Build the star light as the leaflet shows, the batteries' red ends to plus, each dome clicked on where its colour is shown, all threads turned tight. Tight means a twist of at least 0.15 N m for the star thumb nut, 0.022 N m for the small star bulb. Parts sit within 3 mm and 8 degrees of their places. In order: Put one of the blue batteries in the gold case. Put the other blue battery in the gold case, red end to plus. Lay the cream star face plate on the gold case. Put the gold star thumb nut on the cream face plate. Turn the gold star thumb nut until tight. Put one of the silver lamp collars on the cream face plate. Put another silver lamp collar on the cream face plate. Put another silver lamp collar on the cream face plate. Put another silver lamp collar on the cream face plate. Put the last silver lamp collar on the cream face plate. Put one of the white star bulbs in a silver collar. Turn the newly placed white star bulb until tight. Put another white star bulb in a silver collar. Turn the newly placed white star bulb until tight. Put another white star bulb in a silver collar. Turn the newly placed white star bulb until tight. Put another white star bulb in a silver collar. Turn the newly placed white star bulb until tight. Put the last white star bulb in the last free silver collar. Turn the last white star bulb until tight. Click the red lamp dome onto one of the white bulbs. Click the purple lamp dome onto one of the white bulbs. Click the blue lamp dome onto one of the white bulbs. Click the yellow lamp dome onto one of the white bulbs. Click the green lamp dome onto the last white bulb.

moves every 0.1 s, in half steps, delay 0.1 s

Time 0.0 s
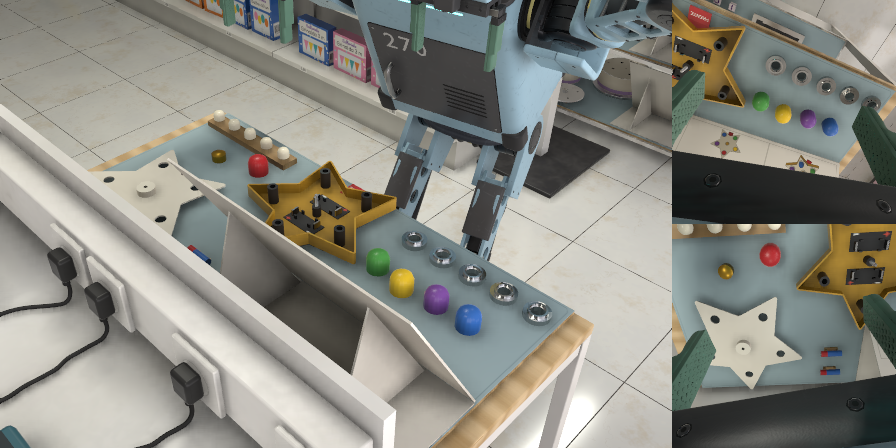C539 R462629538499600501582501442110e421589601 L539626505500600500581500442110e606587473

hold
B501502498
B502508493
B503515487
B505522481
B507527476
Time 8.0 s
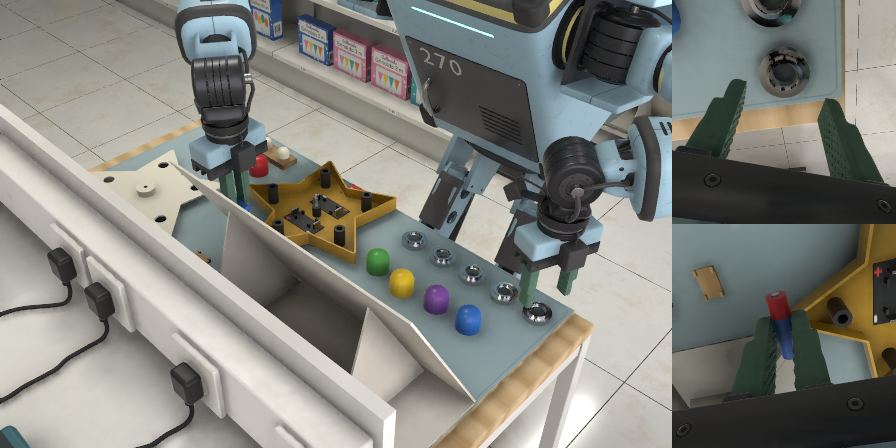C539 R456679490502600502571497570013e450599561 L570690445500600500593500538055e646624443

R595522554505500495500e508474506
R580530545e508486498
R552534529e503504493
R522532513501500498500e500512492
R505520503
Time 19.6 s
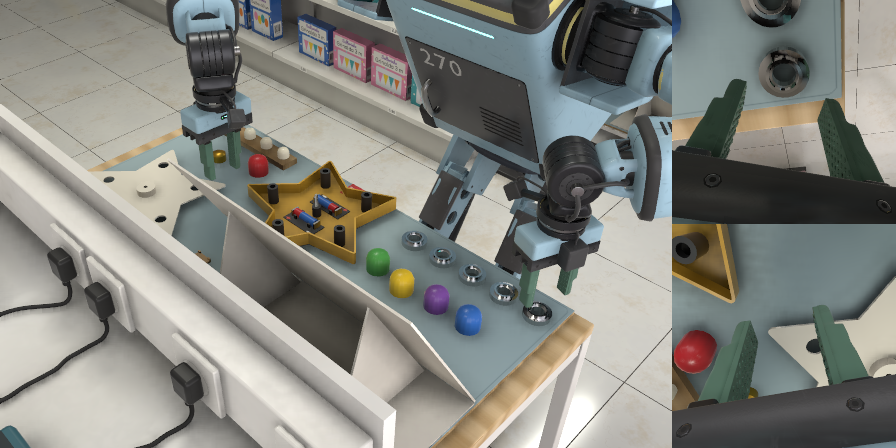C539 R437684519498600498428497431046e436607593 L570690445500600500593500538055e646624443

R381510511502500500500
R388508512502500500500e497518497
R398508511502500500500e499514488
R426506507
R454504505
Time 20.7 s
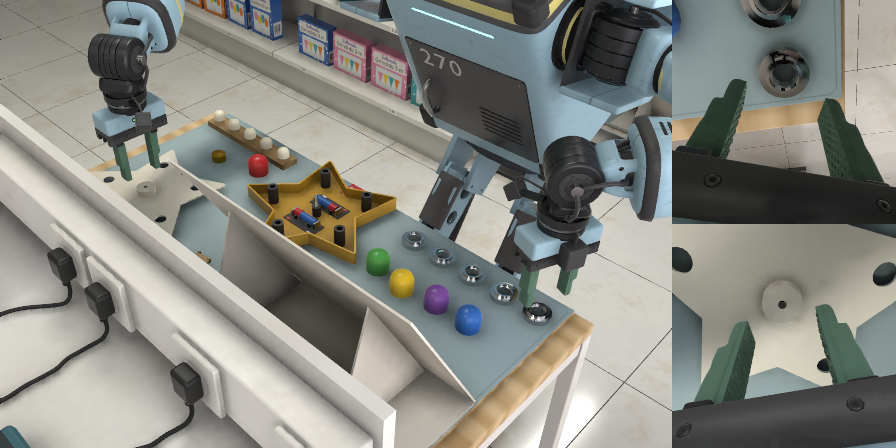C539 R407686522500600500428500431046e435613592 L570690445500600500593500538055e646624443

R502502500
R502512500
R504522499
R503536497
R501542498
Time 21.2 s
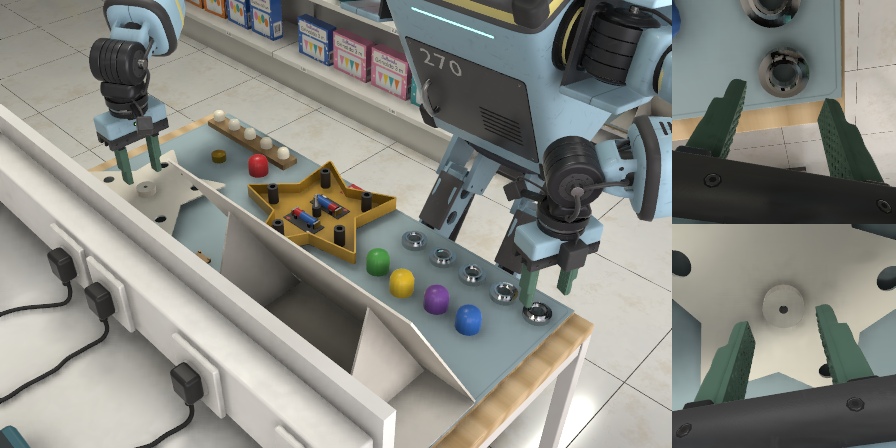C539 R408689522500600500428500431046e434614592 L570690445500600500593500538055e646624443

R500536500
R500522500
R500512500
hold
hold
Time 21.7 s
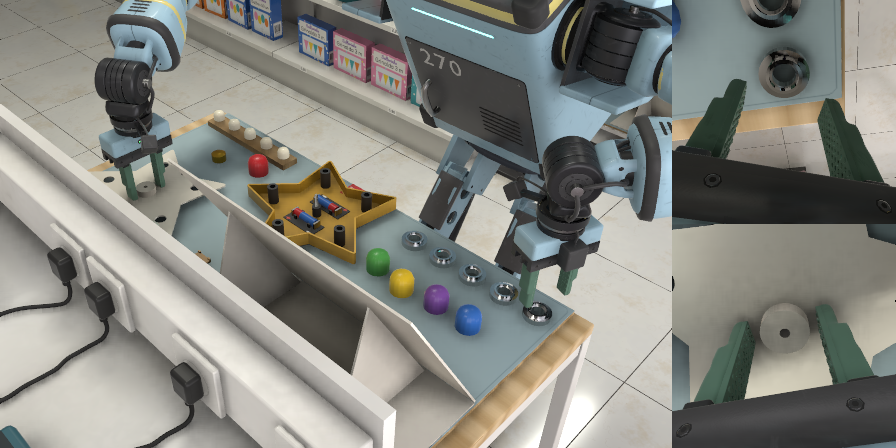C539 R408697522500600500428500431046e434618590 L570690445500600500593500538055e646624443

hold
R500498500500500500475
hold
R500500500
hold
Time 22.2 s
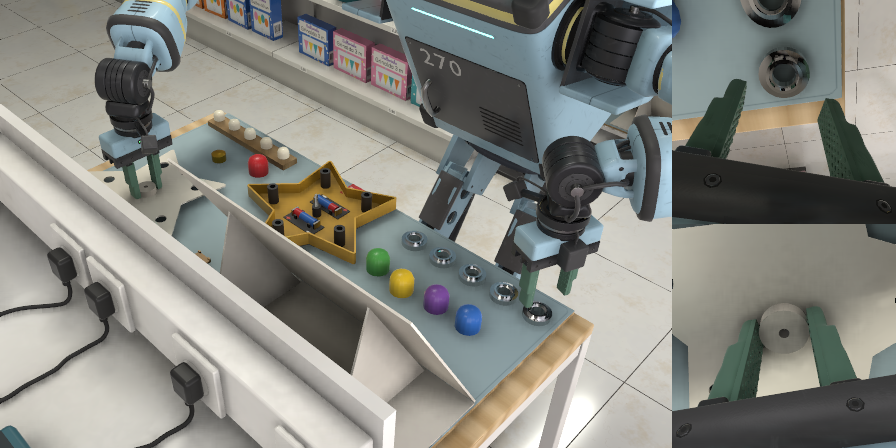C539 R408697522500600500428500431033e434618590 L570690445500600500593500538055e646624443

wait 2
R500486500
R506470499
R534456494
R567454489
R588464482e506462499
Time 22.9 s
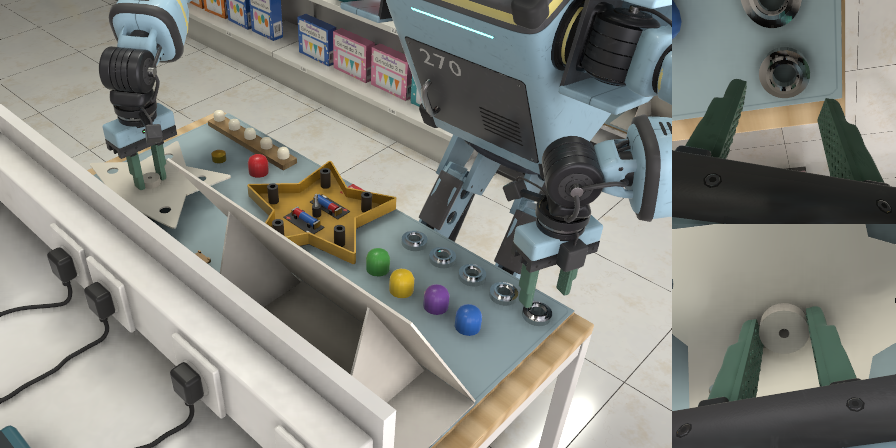C539 R415689521500600500428500431033e434614592 L570690445500600500593500538055e646624443

R596480482
R600488481
R603492482
R602490480
R602492480500500498500
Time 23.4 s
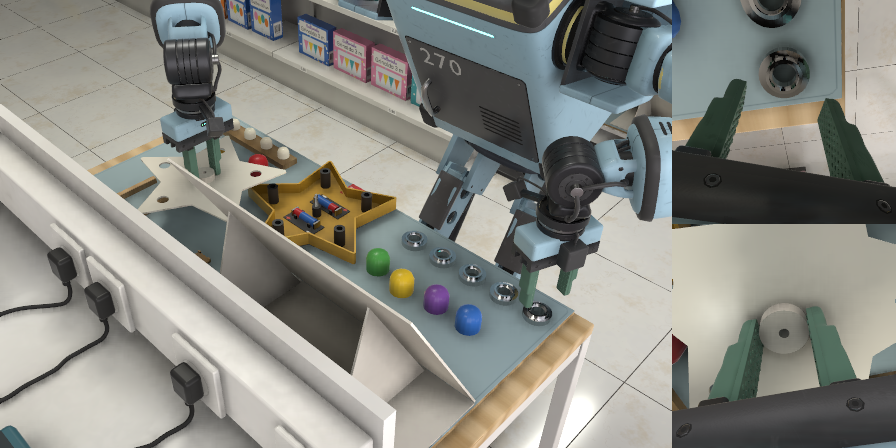C539 R442685515499600500428499431033e436607588 L570690445500600500593500538055e646624443

R602490480e514480464
R602490480e519476457
R602490480
R601494483501500498500
R598494481
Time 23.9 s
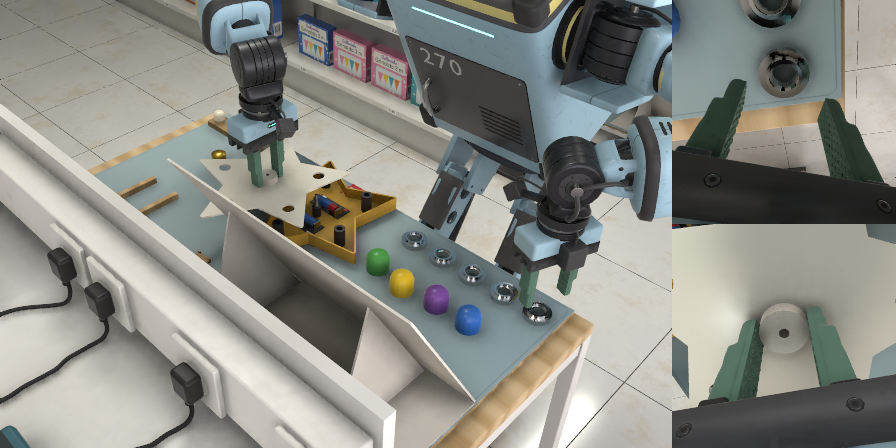C539 R469683510500600500427500431033e441602577 L570690445500600500593500538055e646624443

R591498483
R565506489
R537512493
R516510498e509498486
hold
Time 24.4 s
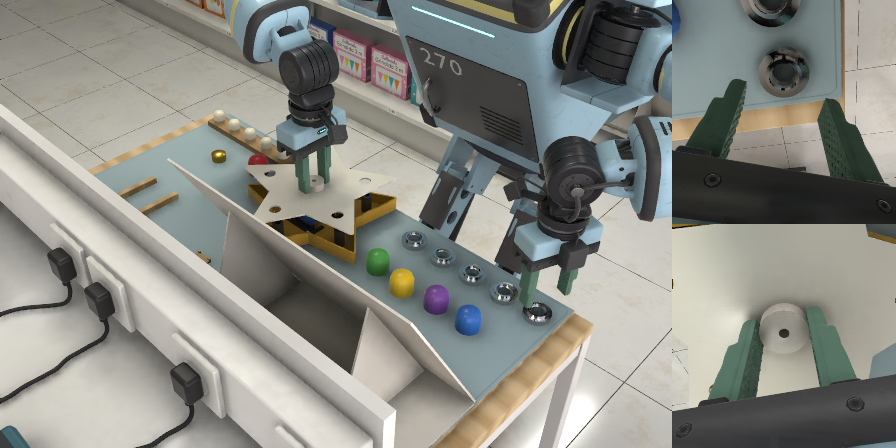C539 R484685507500600500427500431033e446602567 L570690445500600500593500538055e646624443

hold
hold
R500500498
R500504498500502500500
R499508496
R500510498
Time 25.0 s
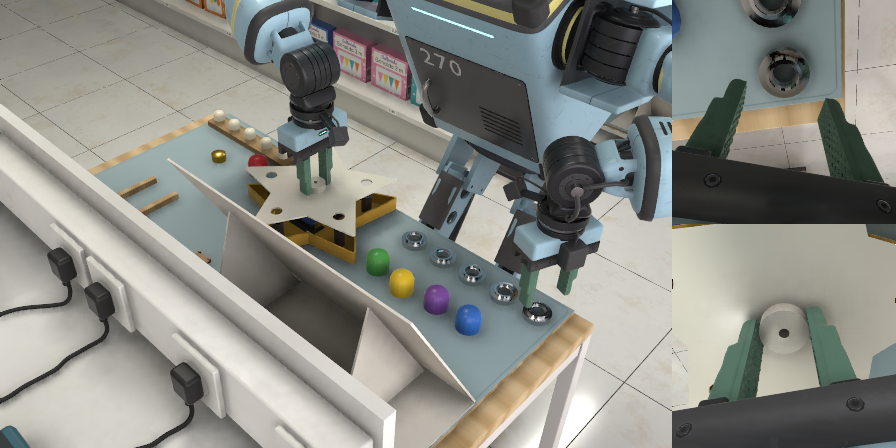C539 R484685506500600500427500432033e446602567 L570690445500600500593500538055e646624443

R502512500
R502512500500502500500
R500512500
R498510500
R500510500
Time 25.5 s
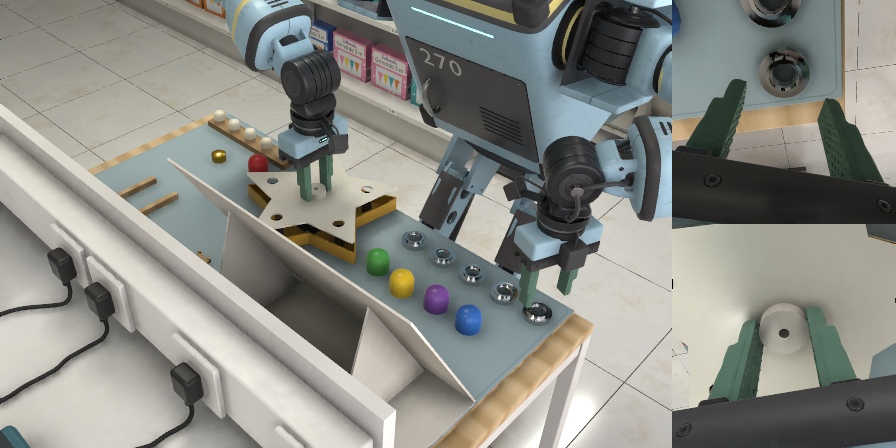C539 R484688506500600500426500432033e446604566 L570690445500600500593500538055e646624443

R500508500500498500500
R500506500500494500500
R500502500500498500500
R500502500500506500500
hold
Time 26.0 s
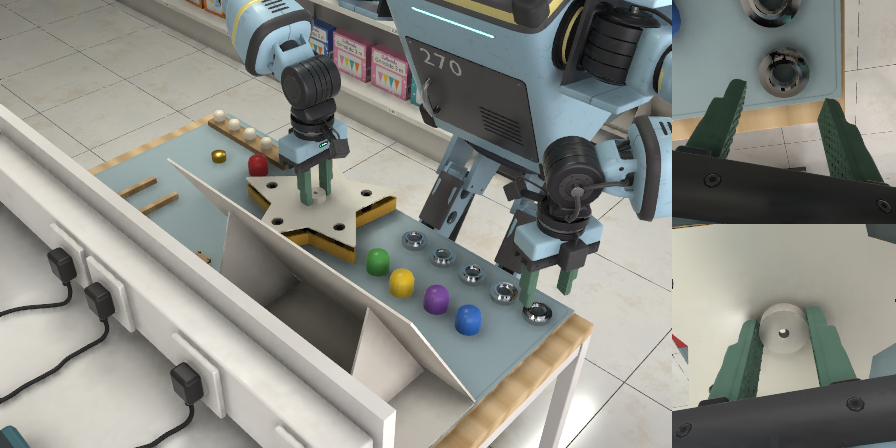C539 R484690506500600500427500432033e446605566 L570690445500600500593500538055e646624443

R500504500500494500500
R500504500500494500500
R500506500502504500500
R500506498500508500500
R498508499500504500500
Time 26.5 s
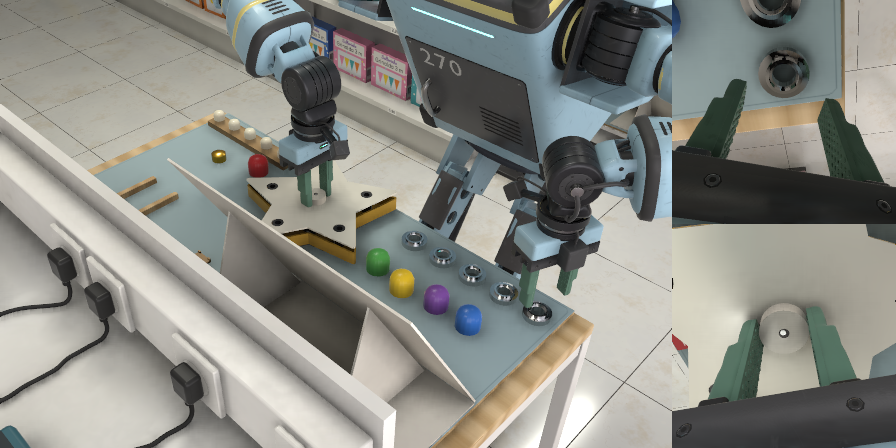C539 R484691506500600500427500432033e446605565 L570690445500600500593500538055e646624443

R500510498500500500500
R500512498
R500508500500498500500
R498504500
hold
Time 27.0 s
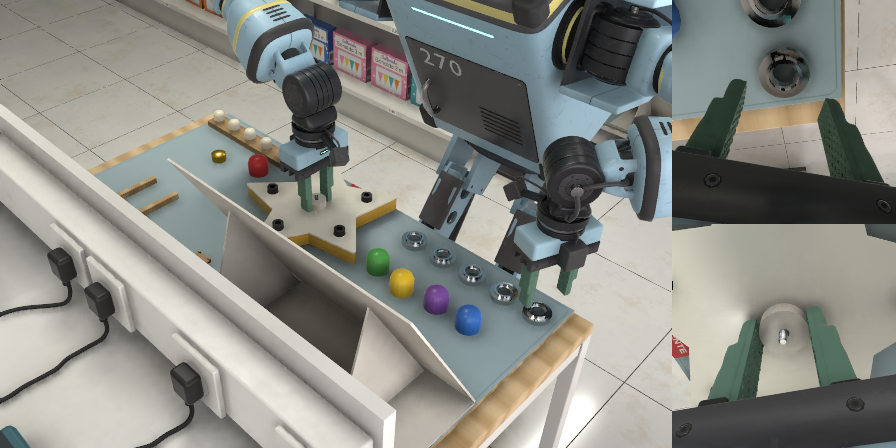C539 R484693506499600500427500432033e446606564 L570690445500600500593500538055e646624443

hold
R500502500500500498511
hold
hold
R500500500
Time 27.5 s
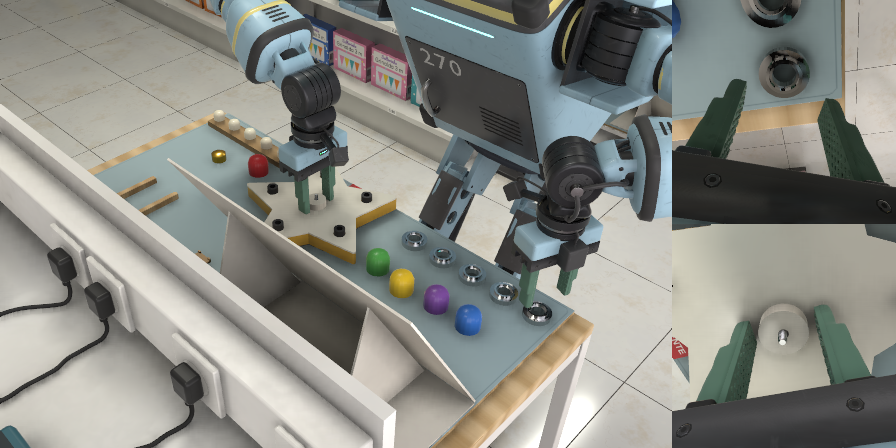C539 R484693506500600500427500432044e446607565 L570690445500600500593500538055e646624443

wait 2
R498484500500498500500
R493468506500496500500
R468460532500492502500e484470547
R440464559500486502500e470474581
R418480579500484500500e459490608
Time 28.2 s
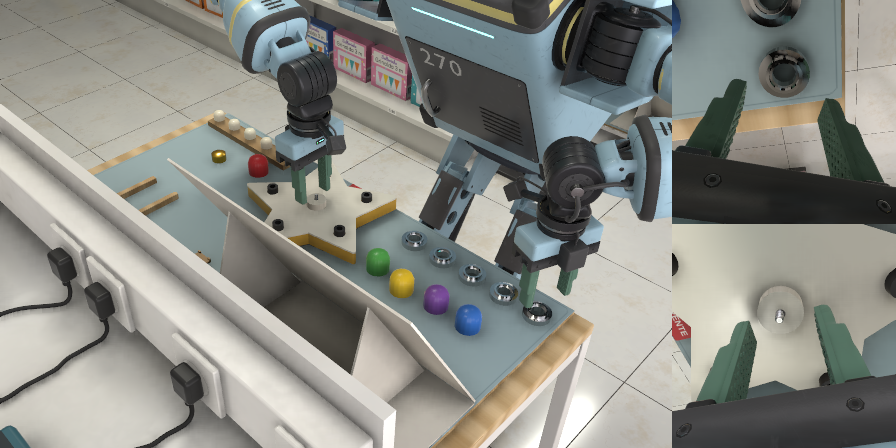C539 R480687511500600500430500429044e442602575 L570690445500600500593500538055e646624443

R409496587500484500497e461508616
R407504587500482500500e470512618
R409506587500482500500e480514618
R407504587500482502500e488520618
R409504587500484502500e497524612
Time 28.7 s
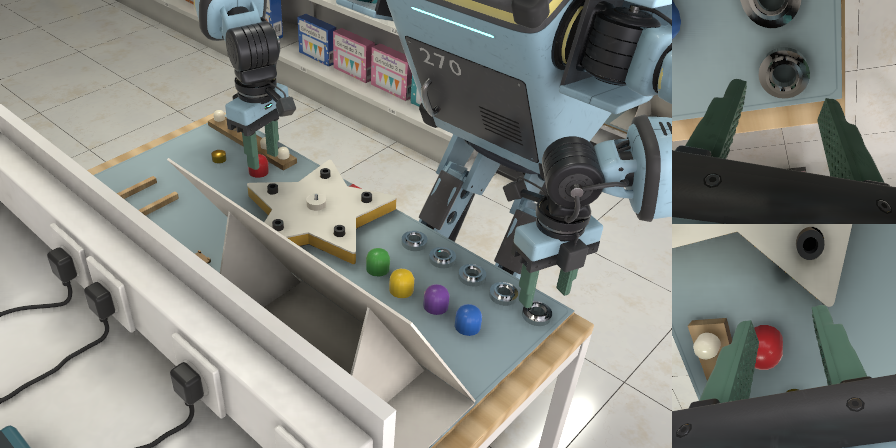C539 R458686532500600499441500419041e436604601 L570690445500600500593500538055e646624443

R413506584502484501500e502534606
R419510576500484502500e507542593
R443516554500488500500
R468518530500494500500
R486512511502498501500
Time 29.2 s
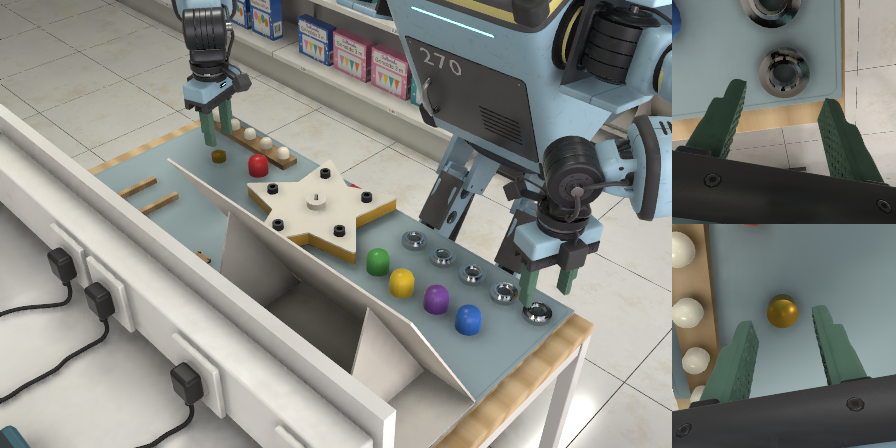C539 R437688552500600499453499412041e436613627 L570690445500600500593500538055e646624443

R497504503
hold
hold
R503510497
R507520494
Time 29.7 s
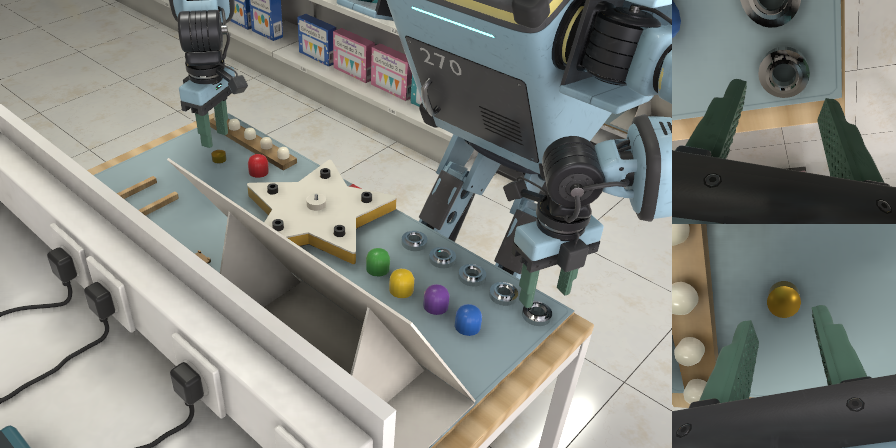C539 R435690554500600500454500411041e436614628 L570690445500600500593500538055e646624443

R507534494
R503544497
R500538500
R500524500
R500512500
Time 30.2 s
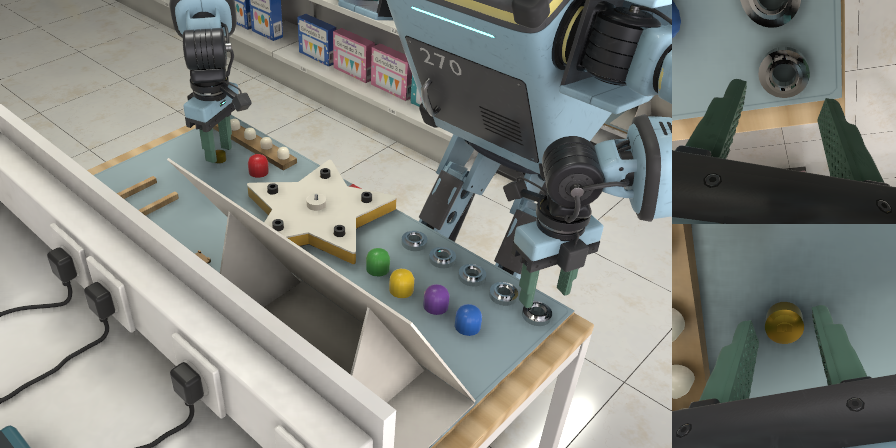C539 R436699553500600500454500411041e435617625 L570690445500600500593500538055e646624443

hold
hold
R500500500500500500481
hold
hold
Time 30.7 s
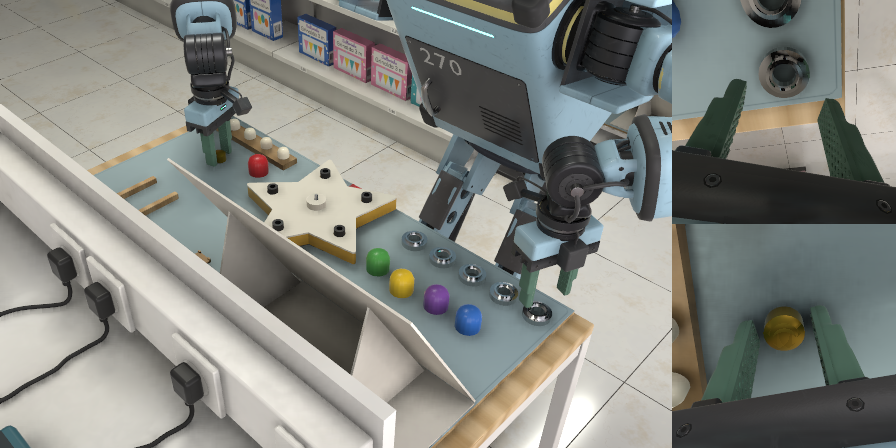C539 R436700553500600500454500411032e435617625 L570690445500600500593500538055e646624443

hold
hold
R500500500500500500495
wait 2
R500484500500496500500
R503468497500488500500
R517448484500460500500
R534438470500426500500e499470480
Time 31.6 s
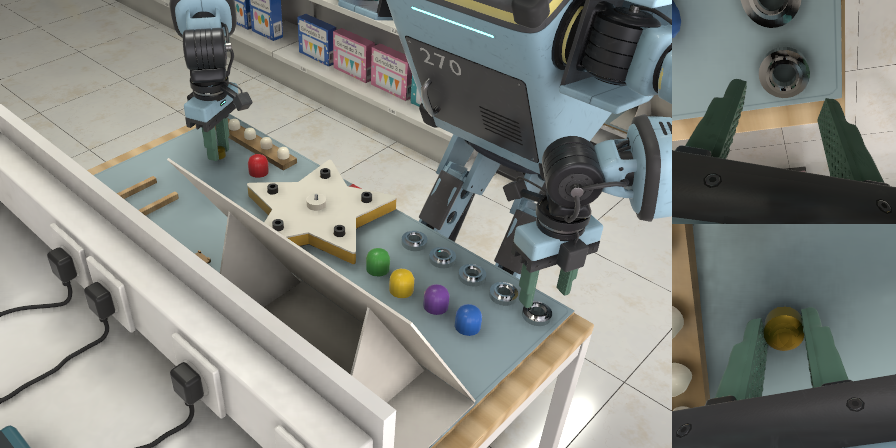C539 R437696553500600500461500408027e436615625 L570690445500600500593500538055e646624443

R554450449500406500500e496466446
R571472432500400500500e493470424
R579486426500398500500e495478407
R579488424498396500500
R579492424500396500500
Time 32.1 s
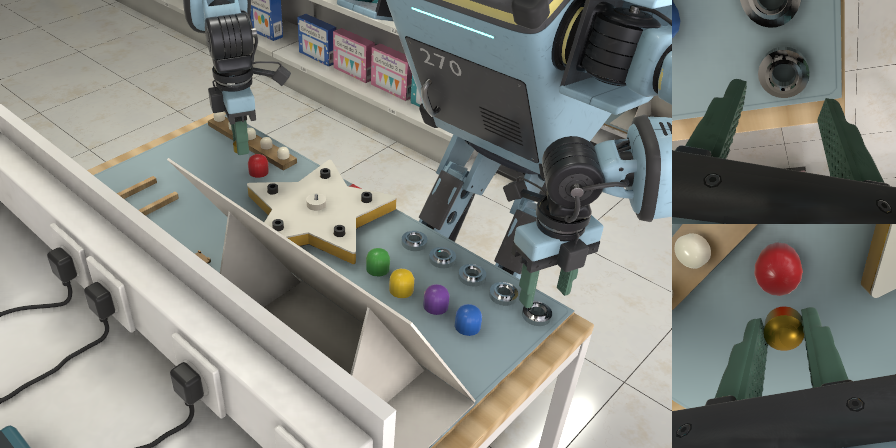C539 R452686538500600500539500408027e434609610 L570690445500600500593500538055e646624443

R579494424500396500500e511494397
R579492424498398500500e518490401
R579492426498398500500e524494402
R574492431500402500500e526502410
R567492435498412500500e529504419
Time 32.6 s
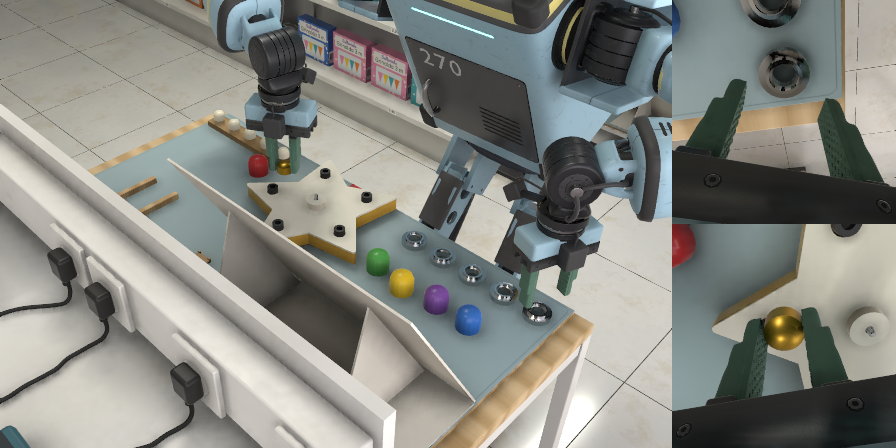C539 R475684516500600500599500489027e440607578 L570690445500600500593500538055e646624443

R548496452498434499500e523504441
R530498470500458498500
R514498489500482500500
R503500497
R500500500498500500500
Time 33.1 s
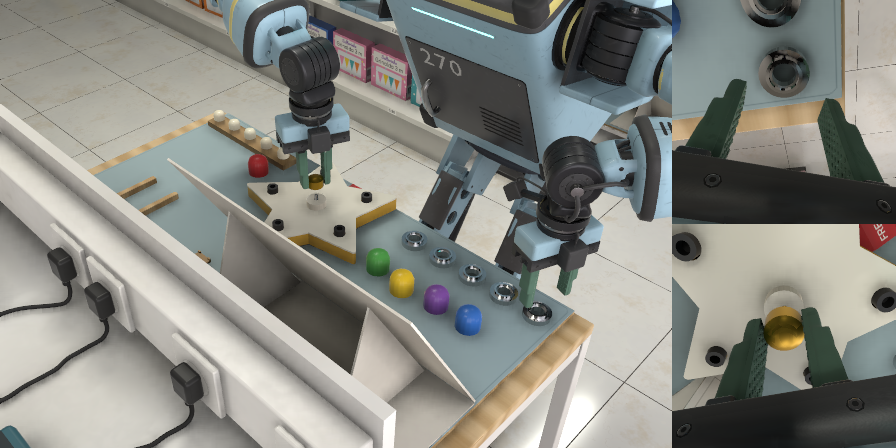C539 R484683507500600500595500532027e443608569 L570690445500600500593500538055e646624443

hold
R498502500
R498516500
R500530498
R500532498
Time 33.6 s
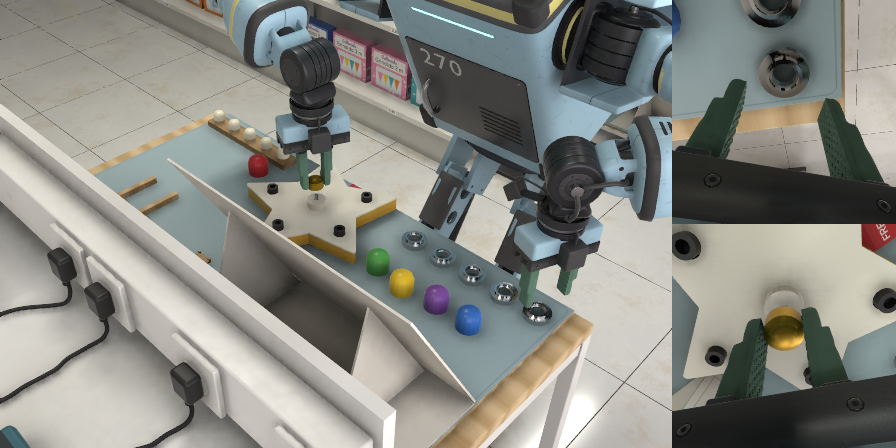C539 R484684507500600500595500532027e443608569 L570690445500600500593500538055e646624443

R500524500
R500514500
R498506500
hold
hold
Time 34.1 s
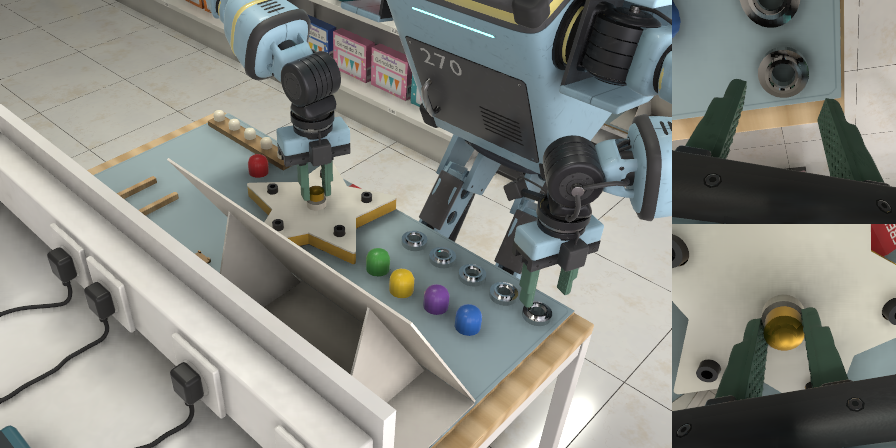C539 R484689506500600499595500532027e443611568 L570690445500600500593500538055e646624443

R498506500502548500500
R498506500502596500500e503492497
R498506500502616500500
R498506500502616500500
R498506500502618500500e503490497
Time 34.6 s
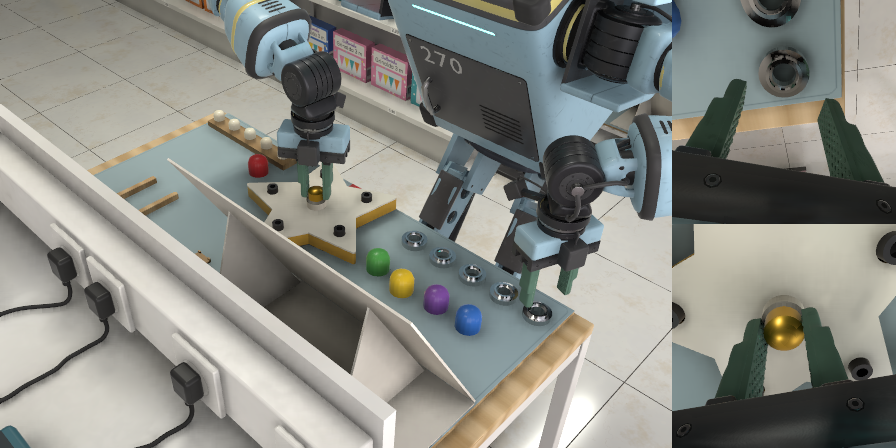C539 R484689506500600500590500457027e444610567 L570690445500600500593500538055e646624443

R498506500501618498500
R498506500501618498500
R496506501502618500500e505488495
R496506501502616500500
R496506501502618500500
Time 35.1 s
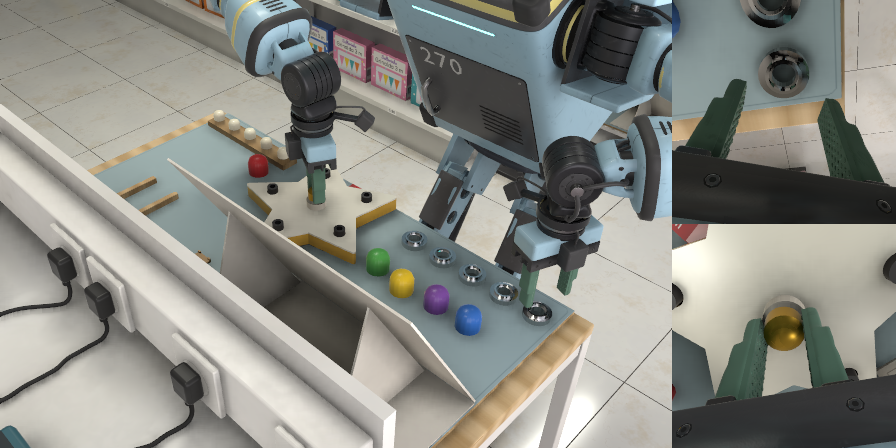C539 R484689506500600500504500400027e445607567 L570690445500600500593500538055e646624443

R496506501502618500500e505488497
R496506501502618500500
R496506501502618500500e509484494
R496506501502618500500
R496506501502618500500
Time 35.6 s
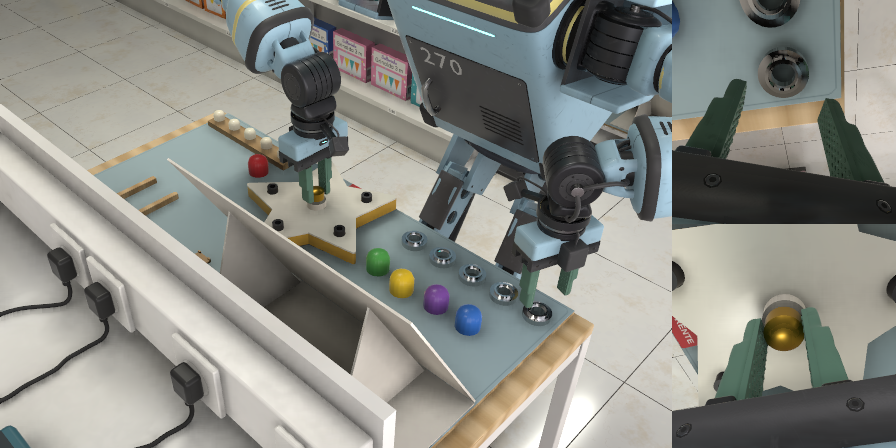C539 R484689506500600499414500450027e446603566 L570690445500600500593500538055e646624443

R497506503502618500500e509486494
R499506502502616500500
R499506502502616500500e513478493
R499506502503618497500
R499506502503618497500
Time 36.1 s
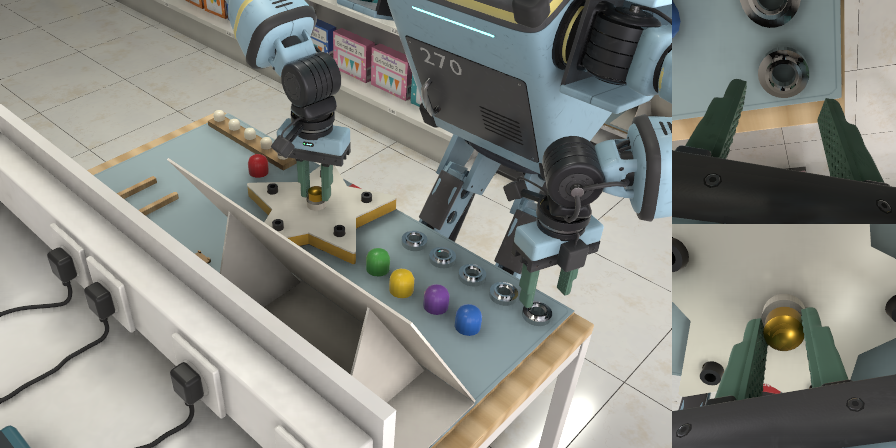C539 R484689506500600499415500552027e449598565 L570690445500600500593500538055e646624443

R499506502502618500500
R499506502502618500500e518476490
R499506502502618500500
R499506502504618499500
R499506502504618499500
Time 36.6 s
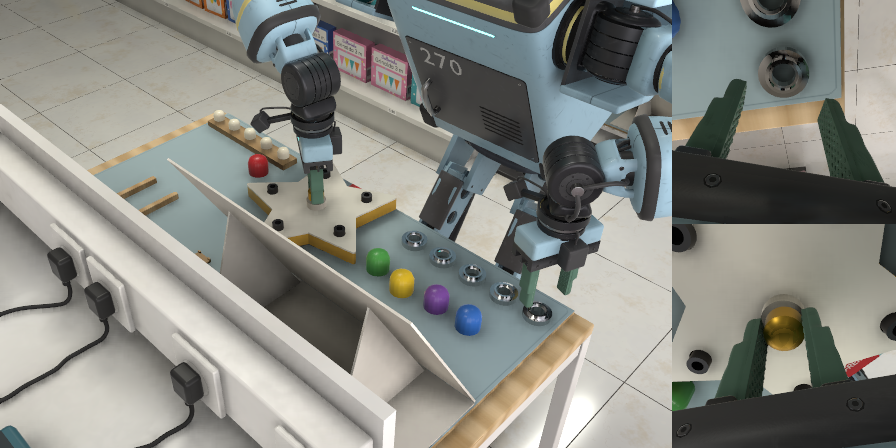C539 R484689506500600499507501600027e453592563 L570690445500600500593500538055e646624443

R499506502502610500500e525474486
R499506502502570500500
R498506500502518500510
R498504500500456500507
R500498500500406500500
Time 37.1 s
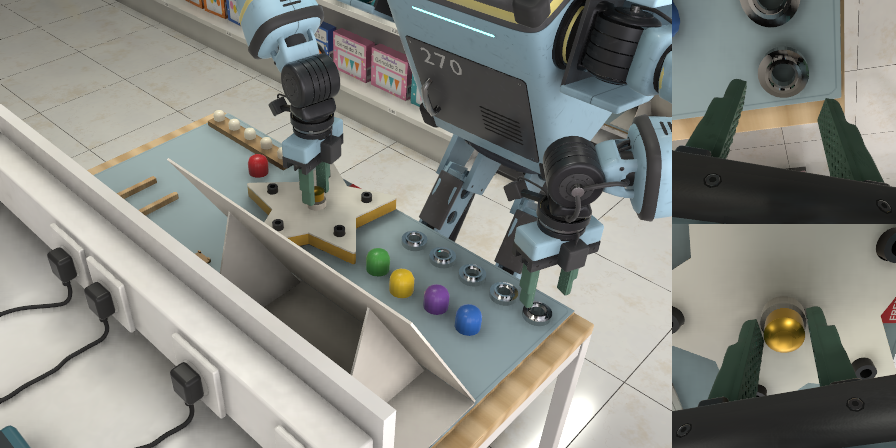C539 R484690506500600500550500586036e456588561 L570690445500600500593500538055e646624443

R500496502498386500500
R500498500498382500500
R500500500499382502500e487520505
R500500500499380502500
R500500500498380500500
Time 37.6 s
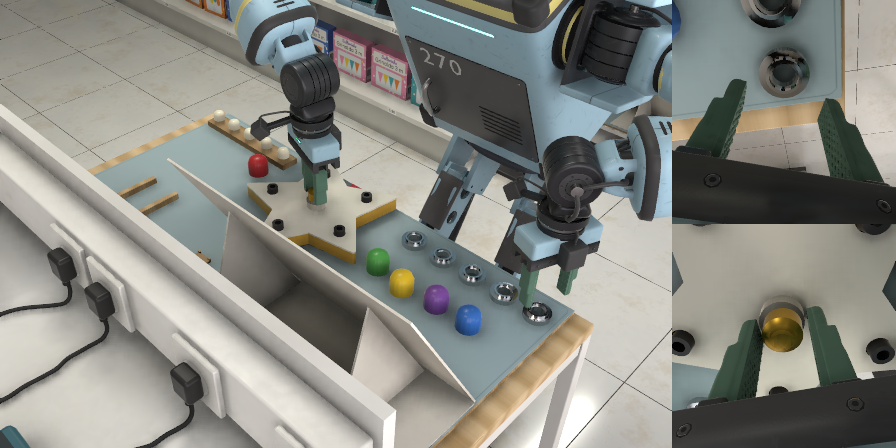C539 R484689506500600500440500580034e450596564 L570690445500600500593500538055e646624443

R502500500500380500500e488524503
R500500500498380500500
R500500500498382500500e493514504
R500500500498382500500
R500500500499380502500
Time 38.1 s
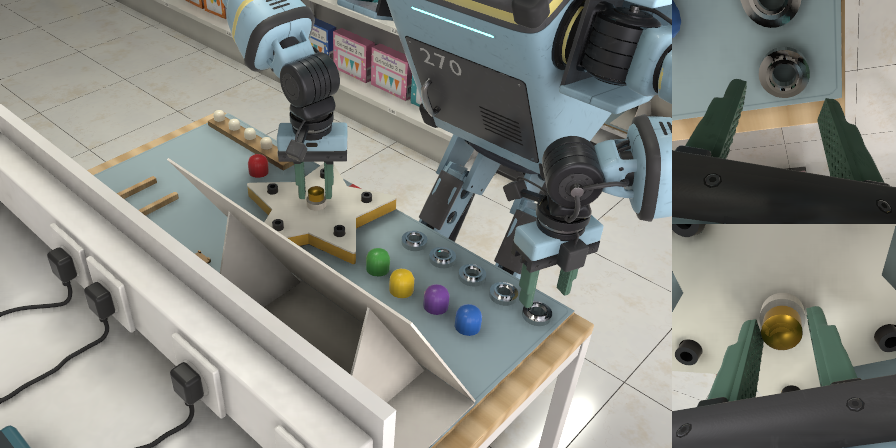C539 R484689506500600500400500492034e447601565 L570690445500600500593500538055e646624443

R500500500499380502500
R500500500500382500500e494516501
R500500500500382500500
R500502500498380500500e495512503
R500502500498380500500
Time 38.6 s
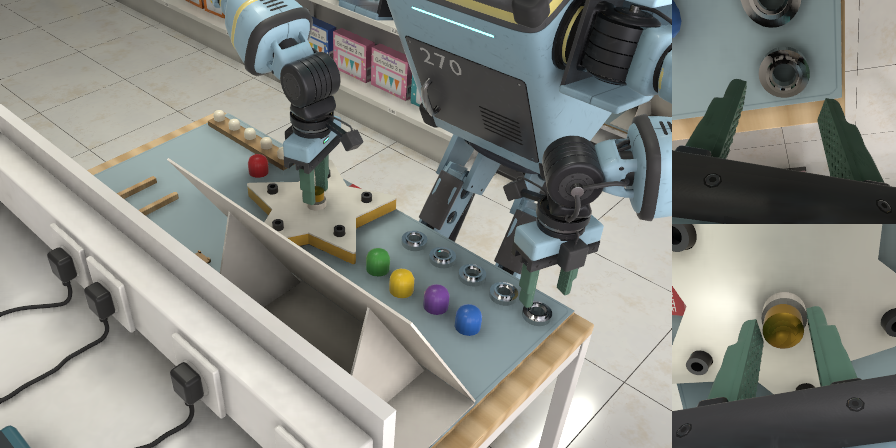C539 R484689507500600500463500407034e445605566 L570690445500600500593500538055e646624443

R500500500498380500500
R500500500500382500500e496512501
R500500500499382502500
R500498498498380500500e498508500
R500500500500380500500
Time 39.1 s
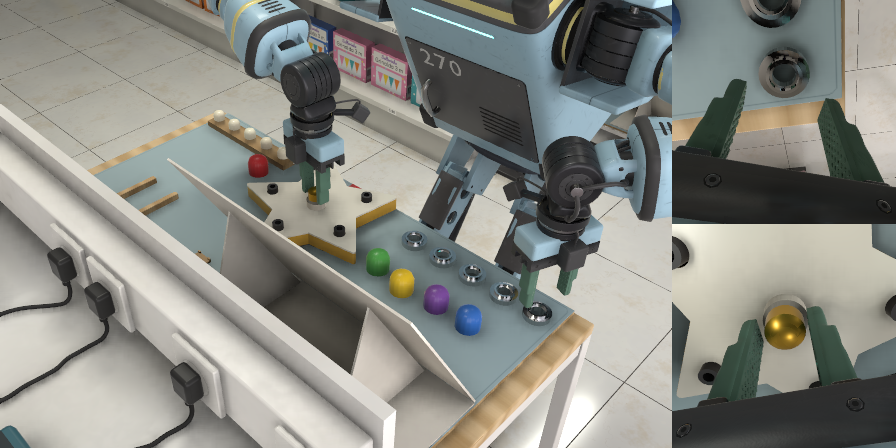C539 R484689506500600500575500434034e444609567 L570690445500600500593500538055e646624443

R500500500498382500500e498510500
R500502500498390500488
R500500500499430502500
R498502500500474502500
hold
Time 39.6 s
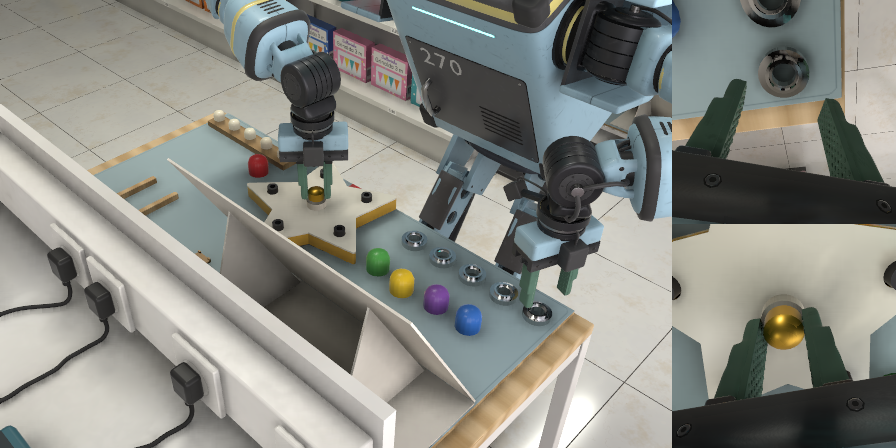C539 R484689506500600500600500503027e443611567 L570690445500600500593500538055e646624443

R498502500500500500500
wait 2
R498502500502550500500e502490500
R498502500502600500500
R498502500502620500500
R498502500502620500500e502490500
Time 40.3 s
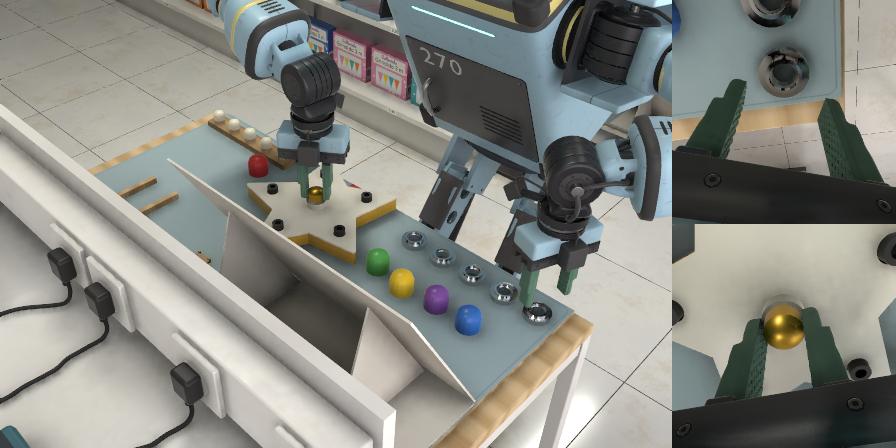C539 R484689506500600500595500469027e444610567 L570690445500600500593500538055e646624443

R498502500502620500500
R498502500502622500500e503484497
R498502500502622500500
R498502500502620500500
R498502500502620500500e504486499
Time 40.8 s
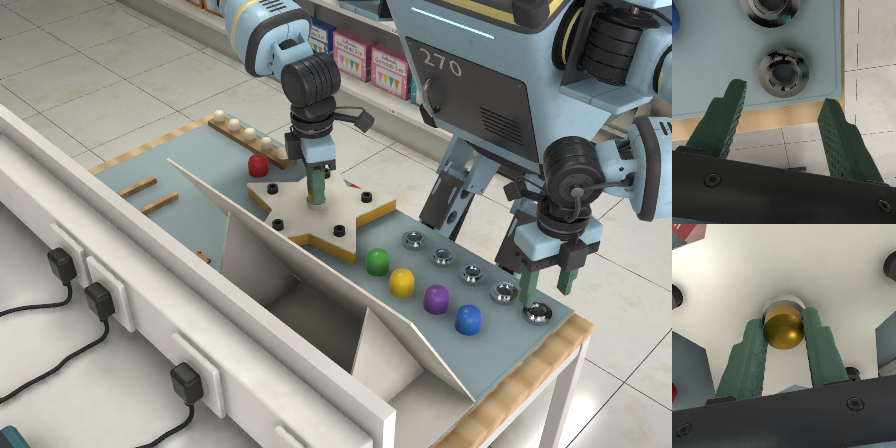C539 R484689506500600500513500401027e445607567 L570690445500600500593500538055e646624443

R498502500502620500500
R498502500502620500500
R498502500502618500500e507484496
R498502500502620500500
R498502500502620500500
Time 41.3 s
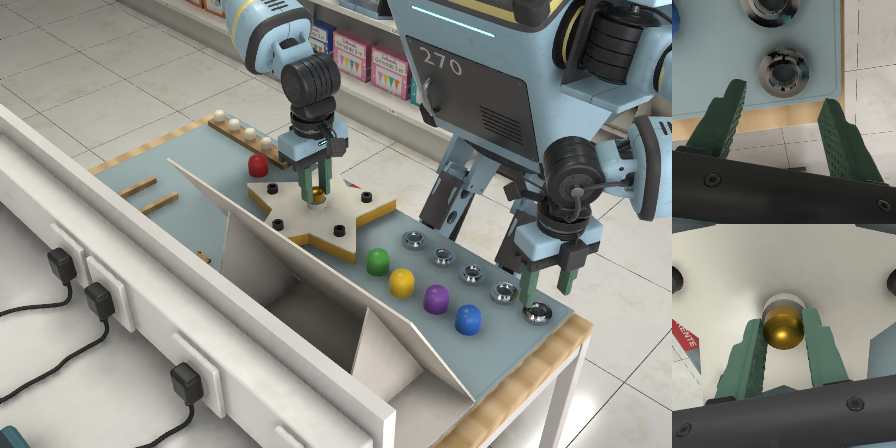C539 R484689506500600500411500453027e446603566 L570690445500600500593500538055e646624443

R498502500502620500500e509480496
R498502500502620500500
R498502500502620500500
R498502500502618500500e511478495
R498502500502618500500
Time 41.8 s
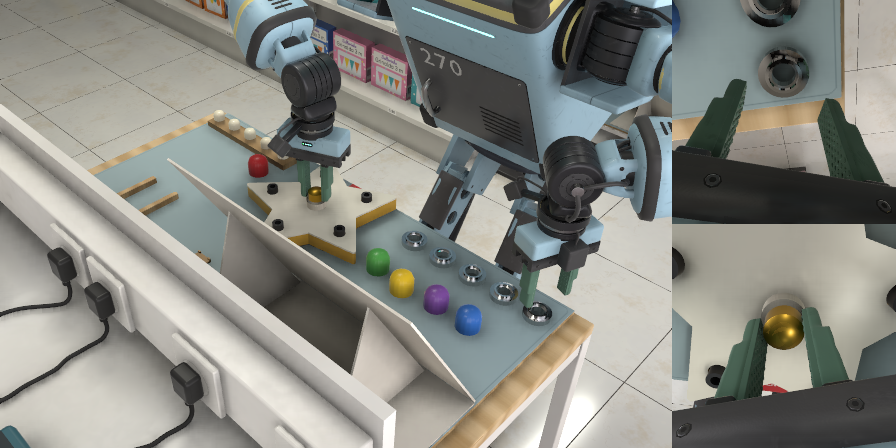C539 R484689506500600500420500560027e449598564 L570690445500600500593500538055e646624443

R498502500502620500500
R498502500502620500500e517476492
R498502500502620500500
R498502500502620500500
R498502500502610500500e522472491
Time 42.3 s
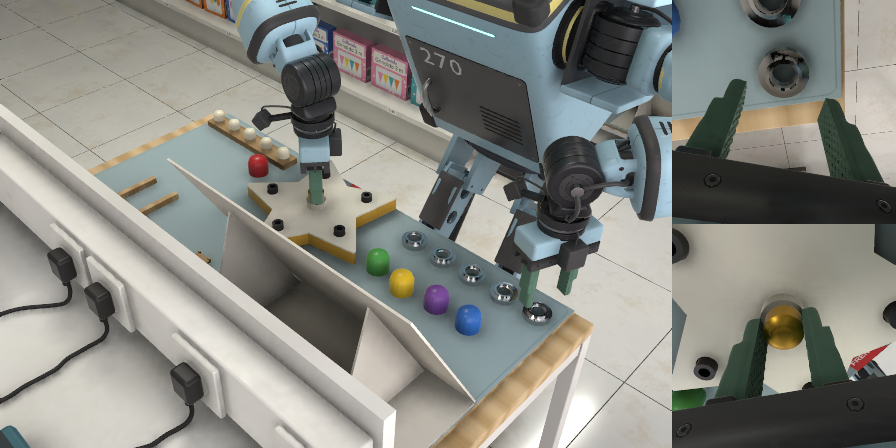C539 R484689506500600500507500600027e452593563 L570690445500600500593500538055e646624443

R498502500502570500500
R498502500502518500510
R499502502500454500507
R498502500500406500500
R500500500500384502500
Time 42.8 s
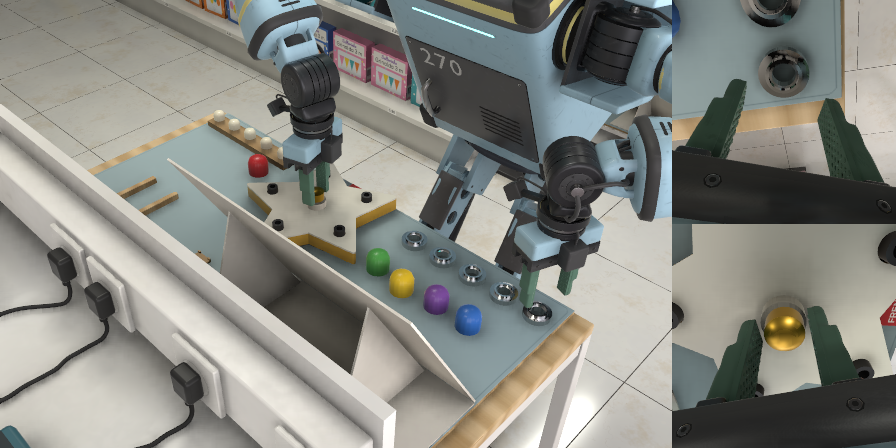C539 R484689507500600500535500594034e453592563 L570690445500600500593500538055e646624443

R500500500499382502500e485522506
R500500500498382500500
R500500500498380500500
R500500500498380500500e489520505
R500500500498380500500
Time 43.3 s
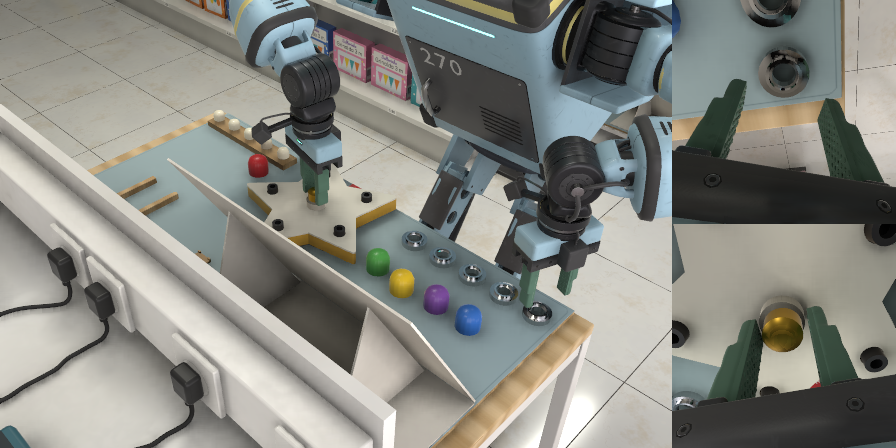C539 R484690506500600500440500580034e449597564 L570690445500600500593500538055e646624443

R500500500498382500500
R500500500498382500500
R500500500498382500500e494516501
R500500500499382502500
R500500500499380502500
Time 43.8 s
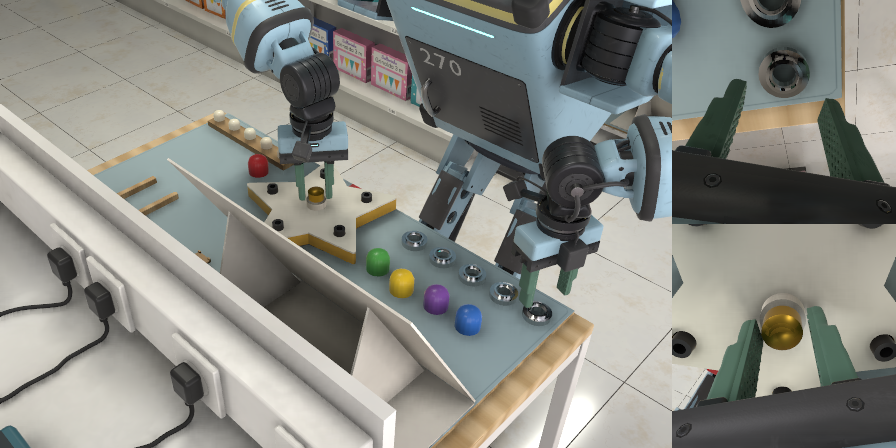C539 R484689506500600500404500471034e446603566 L570690445500600500593500538055e646624443

R500500500500380500500e494516501
R500500500500382500500
R500500500498382500500
R500502500498382500500e495510503
R500500500498382500500
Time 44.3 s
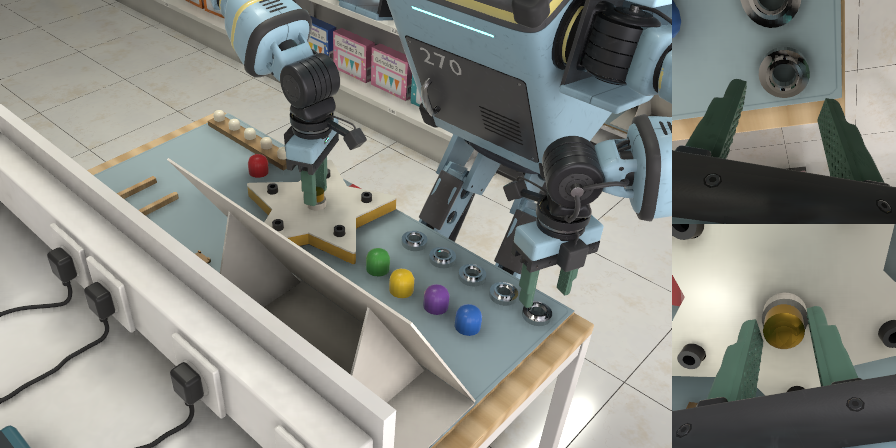C539 R484689506500600500473500404034e445607567 L570690445500600500593500538055e646624443

R500500500499380502500
R500500500499380502500e498508500
R500500500500380500500
R500500500500382500500
R500502500498382500500e498508500
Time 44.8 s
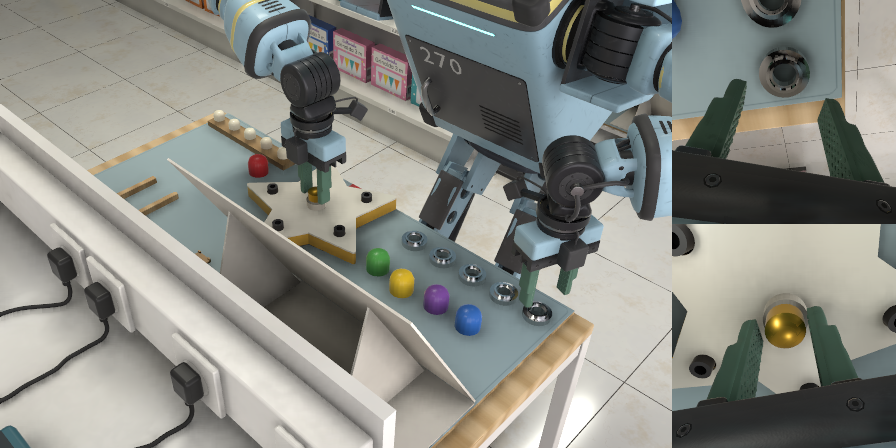C539 R484689507500600500581500442034e443611567 L570690445500600500593500538055e646624443

R500498500498388500488
R500500500500430502500
R498498500500476502500
hold
R498500500500500500495
